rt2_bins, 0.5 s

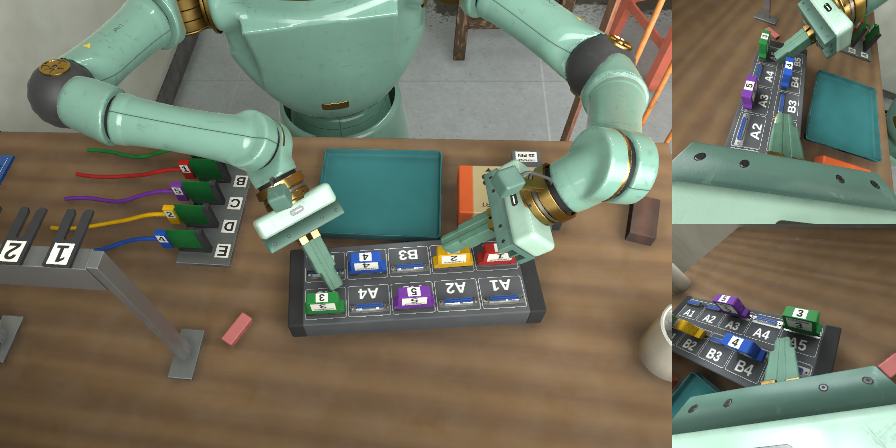R 688 -12 57, 70 38 -60, 47 -88 -1, 0. L 670 152 99, -3 -74 -67, -100 4 -1, 0. Camera 1034 50 724, -55 -7 -83, 4 99 -11

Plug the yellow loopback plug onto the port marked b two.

0 128 128 128 128 128 128 254 127 129 137 127 129 129 254
